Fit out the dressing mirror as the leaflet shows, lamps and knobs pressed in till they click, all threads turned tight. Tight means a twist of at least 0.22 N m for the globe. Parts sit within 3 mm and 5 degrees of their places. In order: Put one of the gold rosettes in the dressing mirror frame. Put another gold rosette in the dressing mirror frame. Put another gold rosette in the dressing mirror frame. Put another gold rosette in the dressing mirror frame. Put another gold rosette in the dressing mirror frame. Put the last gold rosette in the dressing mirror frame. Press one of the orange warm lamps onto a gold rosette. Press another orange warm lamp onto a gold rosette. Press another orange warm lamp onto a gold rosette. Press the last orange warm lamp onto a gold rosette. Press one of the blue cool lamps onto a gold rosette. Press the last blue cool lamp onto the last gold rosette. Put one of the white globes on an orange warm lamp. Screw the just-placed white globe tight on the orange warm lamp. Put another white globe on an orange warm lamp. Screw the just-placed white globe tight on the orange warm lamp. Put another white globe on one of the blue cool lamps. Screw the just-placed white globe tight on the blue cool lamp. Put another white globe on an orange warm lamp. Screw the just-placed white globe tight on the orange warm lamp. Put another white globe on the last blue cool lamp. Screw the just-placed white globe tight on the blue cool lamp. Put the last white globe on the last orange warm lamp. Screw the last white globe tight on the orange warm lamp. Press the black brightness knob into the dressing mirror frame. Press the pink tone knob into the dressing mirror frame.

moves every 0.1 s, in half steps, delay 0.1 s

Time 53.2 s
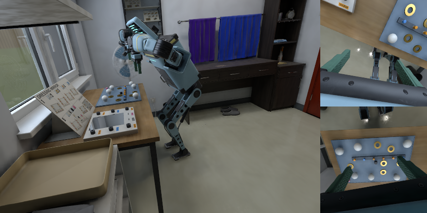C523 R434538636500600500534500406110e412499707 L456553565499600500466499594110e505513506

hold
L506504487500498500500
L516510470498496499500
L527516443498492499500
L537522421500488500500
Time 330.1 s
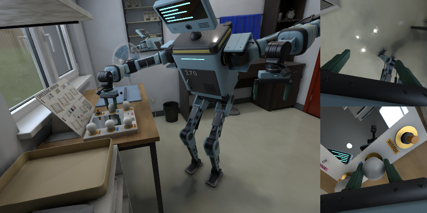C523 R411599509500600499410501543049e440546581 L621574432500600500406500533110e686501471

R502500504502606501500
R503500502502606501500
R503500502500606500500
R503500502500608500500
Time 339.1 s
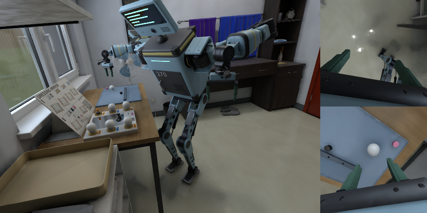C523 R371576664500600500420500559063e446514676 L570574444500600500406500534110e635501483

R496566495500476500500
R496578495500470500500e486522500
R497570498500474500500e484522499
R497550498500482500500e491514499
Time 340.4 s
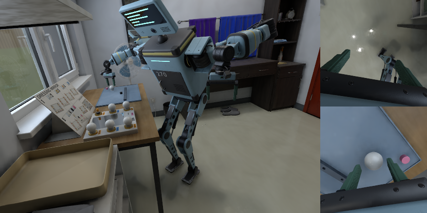C523 R370601663500600500408500538063e441520675 L569574444500600500406500534110e635501483

R500530500
R500514500e497510501
hold
hold
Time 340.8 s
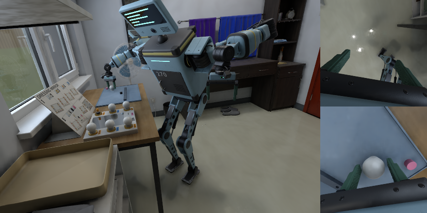C523 R370608663500600500408500538063e439522675 L569574444500600500406500534110e635501483

hold
R500500500500500500478
hold
hold
hold
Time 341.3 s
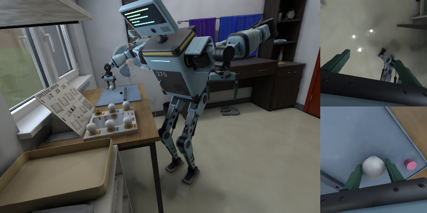C523 R370608663500600500408500539048e439522675 L569574444500600500406500534110e635501483

hold
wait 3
R501478498500496500500
R497454493500492500500
R491432474500486500500
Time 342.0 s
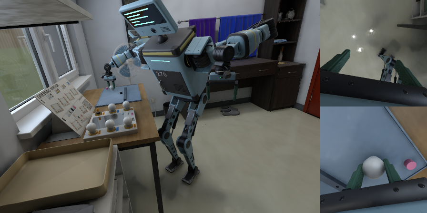C523 R370606663500600500407500538047e440522675 L569574445500600500406500534110e635501483

R483420454501478498500e493488495
R476428430501468498500e480496491
R471448412498458499500e460506484
R471464397498452499500e449512479
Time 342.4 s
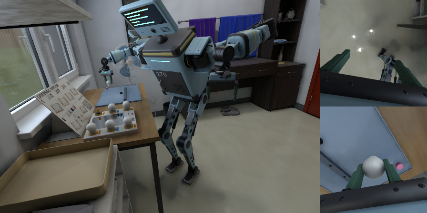C523 R366589651500600500402500518047e436520673 L570574445500600500406500534110e635501483

R472478393498452499500
R474488390500450500500
R480496389500450500500
R484500389500452500500
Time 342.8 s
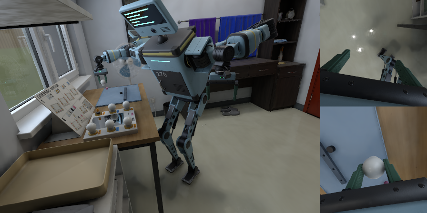C523 R361584631500600500401500485047e427522669 L569574444500600500406500533110e635501483

R485500388498450499500
R490502388498450499500
R493502386500450500500
R498502387500452500500
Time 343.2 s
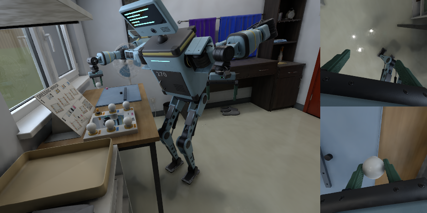C523 R358584607500600500413500450047e414526659 L569574444500600500406500534110e635501483

R501500389498452499500
R507500388498450499500
R511502389500450500500
R517502388500452500500e453520427
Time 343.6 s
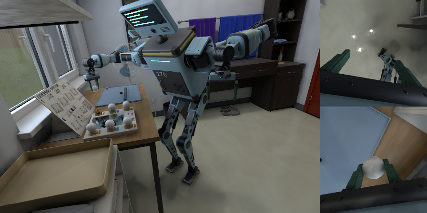C523 R359584583500600500438500422047e402532646 L569574444500600500406500534110e635501483

R518500389498452499500e457512422
R523500389498450499500
R529502391500450500500
R533500392499450502500
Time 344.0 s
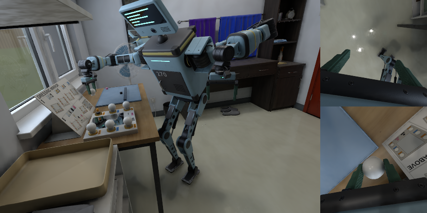C523 R363584559501600500470500405047e393535629 L569574444500600500406500534110e635501483

R535500393497452501500
R538502395498452499500
R542502397500450500500
R546502398500450500500
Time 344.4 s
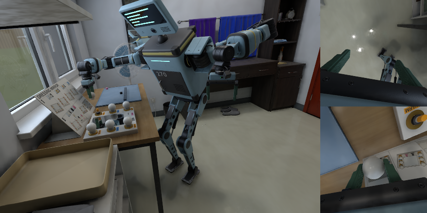C523 R372584533500600500512500401047e388539605 L569574445500600500406500534110e635501483

R549504400500456500500e496500407
R553508403498464499500
R550510410498472499500
R539514432500482500500
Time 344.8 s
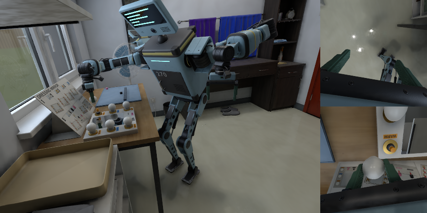C523 R382585514500600500539500408047e388540591 L569574444500600500406500534110e635501483

R527516458500488500500
R514512480
hold
hold
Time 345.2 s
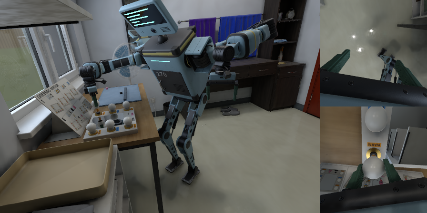C523 R388588504500600500549500413047e390541580 L569574444500600500406500534110e635501483

hold
R502514501
R502530504
R501538503
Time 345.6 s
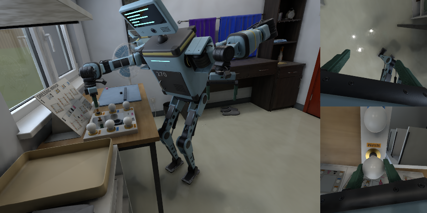C523 R388590504500600500549500413047e390542581 L569574444500600500406500533110e635501483

R501534503
R500526500
R500518500499504502500
R500510500500522500500
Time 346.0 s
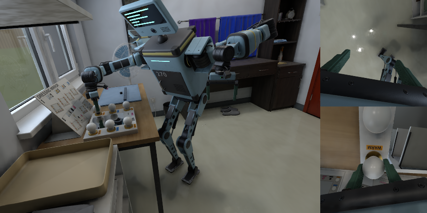C523 R388596504500600500548500412047e390545581 L569574444500600500406500533110e635501483

R500504500500544500500
R500504500500574500500
R500504500500596500500
R500504500500606500500
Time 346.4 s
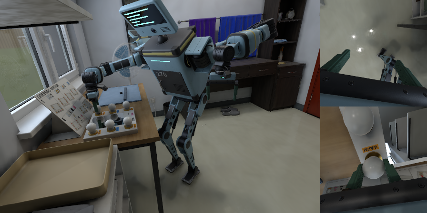C523 R388597504500600500509500400047e390546581 L570574445500600500406500533110e635501483

R500504500500606500500
R500504500500608500500
R500504500500608500500e501504503
R500504500500608500500
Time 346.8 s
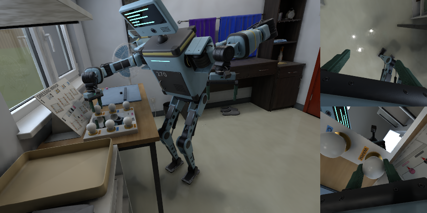C523 R388597504500600500429500430047e391548581 L569574445500600500406500534110e635501483

R500504500500608500500
R500504500500608500500
R500504500500608500500
R500504500500608500500
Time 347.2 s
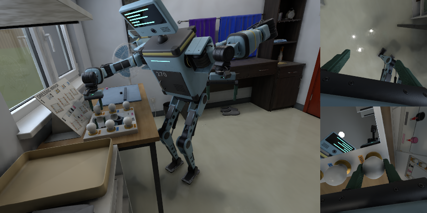C523 R388597504500600500400500492047e391550581 L570574445500600500406500534110e635501483

R500504500500608500500
R500504500500608500500
R499504502500608500500
R499504502500608500500
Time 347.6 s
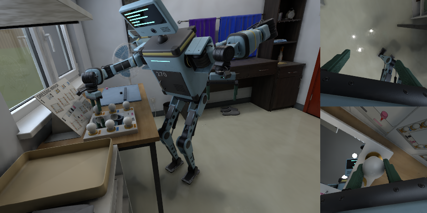C523 R388597504500600500431500572047e392553581 L570574444500600500406500533110e635501483

R499504502500608500500
R499504502500608500500e503506499
R499504502500608500500
R499504502500608500500
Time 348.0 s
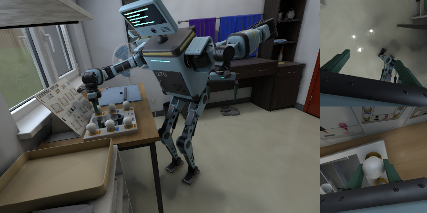C523 R388597504500600500504500600047e393555581 L570574444500600500406500533110e635501483

R499504502500602500500
R499504502500586500500
R499504502500562500500
R499504502500534500500
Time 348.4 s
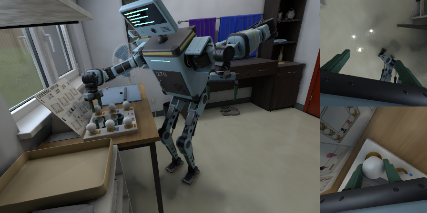C523 R388597504500600500562500579047e394557580 L570574444500600500406500534110e635501483

hold
hold
R500500500
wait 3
R499502502500478500511
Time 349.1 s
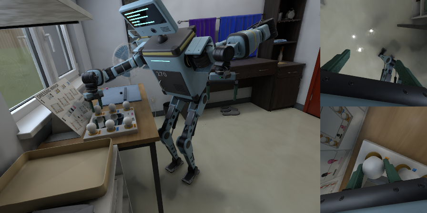C523 R388597504500600500566500575047e394557580 L569574444500600500406500534110e635501483

R499502502500452500500
R500502500500424500500
R501500498500404500500
R500500500500396500500
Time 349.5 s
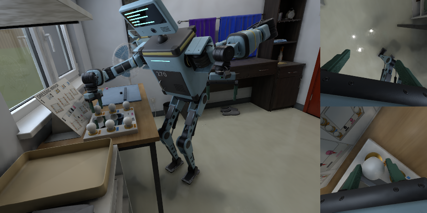C523 R388598504500600500538500593058e393556580 L569574445500600500406500534110e635501483

R500500500500394500500
R500500500500392500500
R500500500500394500500
R500500500500394500500
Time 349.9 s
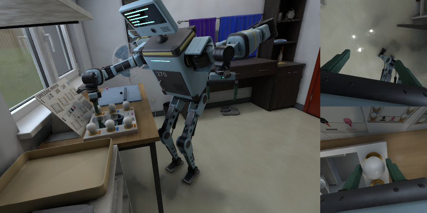C523 R388598504500600500461500592058e392554581 L569574444500600500406500533110e635501483

R500500500498394499500
R500500500498392499500
R500500500500394500500
R500500500500394500500
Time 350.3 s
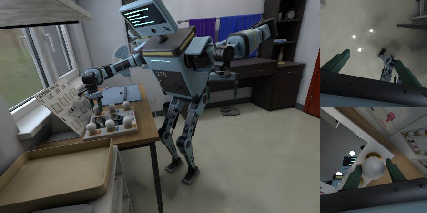C523 R388598504500600500407500537058e392551581 L569574444500600500406500534110e635501483

R500500500500392500500
R500500500500392500500
R500500500500394500500
R500500500500394500500
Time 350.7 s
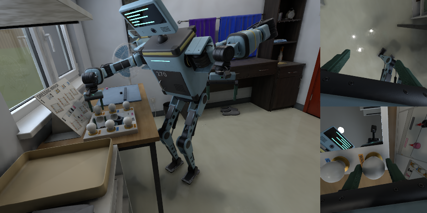C523 R388598504500600500408500460058e391549581 L569574444500600500406500534110e635501483

R500500500500394500500
R500500500500392500500
R500500500500392500500
R500500500500394500500
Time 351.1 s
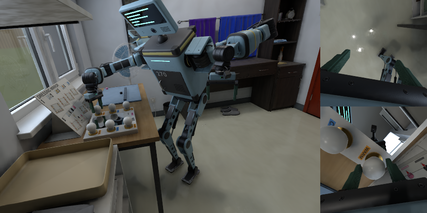C523 R388598504500600500473500404058e390547581 L569574444500600500406500534110e635501483

R500500500500396500500
R500500500500414500500
R501500498500442500485
R501500498500490500500
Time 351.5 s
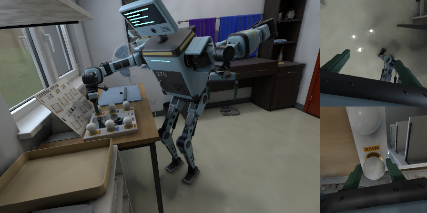C523 R388598504500600500535500406058e390546581 L569574444500600500406500534110e635501483

R500500500500534500500
R500500500500572500500
R500500500500596500500
R500500500500606500500
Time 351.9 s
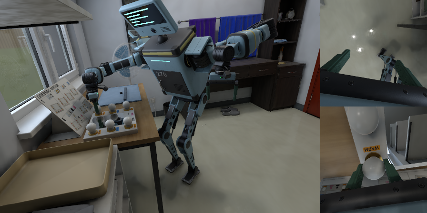C523 R388598504500600500519500402048e390547581 L569574444500600500406500534110e635501483

R500500500500606500500
R500500500500606500500e500502500
R500500500500608500500
R500500500500608500500
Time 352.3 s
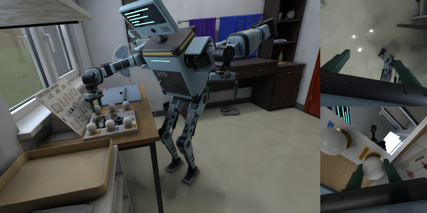C523 R388598504500600500444500417048e391548581 L569574444500600500406500534110e635501483

R500500500500606500500
R500500500500606500500
R500500500500608500500
R502500501500608500500
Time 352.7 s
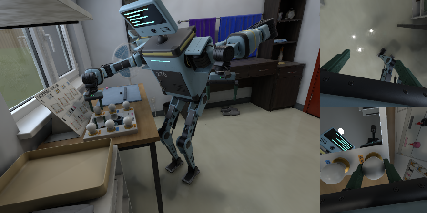C523 R388598504500600500402500482048e391550581 L569574444500600500406500534110e635501483

R502500501500608500500
R502500501500606500500
R502500501500606500500
R502500501500606500500
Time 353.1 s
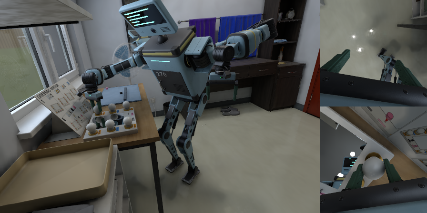C523 R388598504500600500418500558048e392553581 L569574444500600500406500533110e635501483

R502500501500606500500e503504499
R502500501500606500500
R502500501500608500500
R502500501500608500500
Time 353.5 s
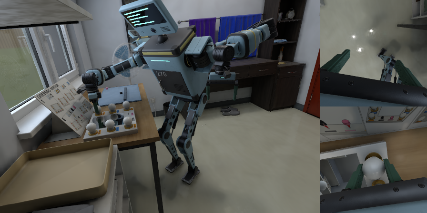C523 R388598504500600500484500599048e393554581 L569574444500600500406500534110e635500483

R502500501500602500500
R502500501500584500500
R500500500500562500500
R500500500498534499500
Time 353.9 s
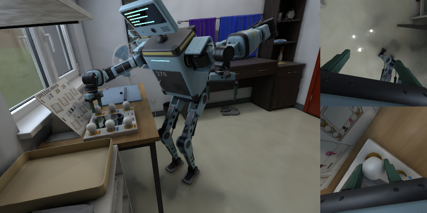C523 R388598504500600500553500585048e394557580 L569574444500600500406500534110e635500483

hold
hold
R500500500500478500510
R500500500500452500500
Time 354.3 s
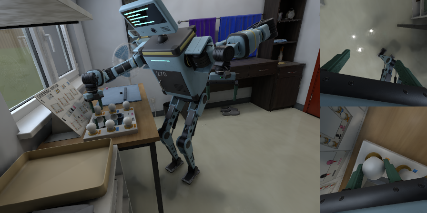C523 R388598504500600500566500576048e394558580 L569574444500600500406500534110e635500483

R500500500500424500500
R500500500500404500500
R500498500500396500500
R500500500500394500500
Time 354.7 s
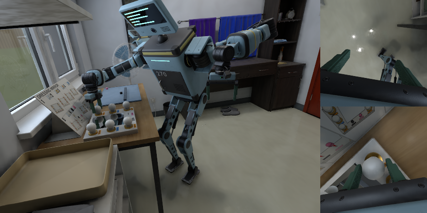C523 R388598504500600500520500598058e393556580 L569574444500600500406500534110e635500483

R500500500500394500500
R500500500500392500500
R500500500500392500500
R500500500500392500500
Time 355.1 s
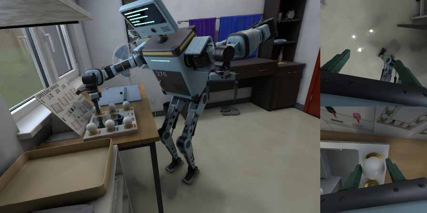C523 R388598504500600500444500583058e392553581 L569574444500600500406500533110e635500483

R500498500498392499500
R501500498498394499500
R501500498500394500500
R500500500500394500500
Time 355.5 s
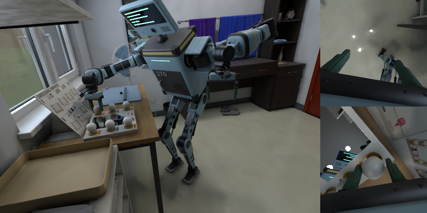C523 R388598504500600500402500518058e392551581 L569574444500600500406500534110e635500483

R500500500500392500500
R500500500500392500500
R500500500500394500500
R500500500500394500500
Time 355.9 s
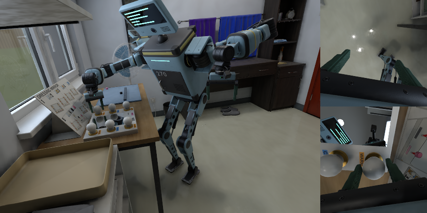C523 R388598504500600500424500435058e391549581 L569574444500600500406500534110e635500483

R500500500500394500500
R500500500500392500500
R500500500500394500500
R500500500500398500500
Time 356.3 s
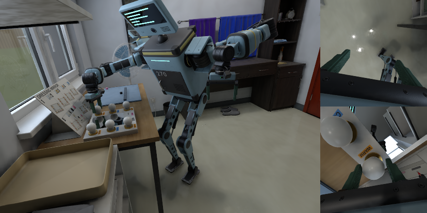C523 R388598504500600500483500401058e391547581 L569574444500600500406500534110e635500483

R500500500500416500500
R500500500501442498486
R500500500501488498500
R500500500500534500500
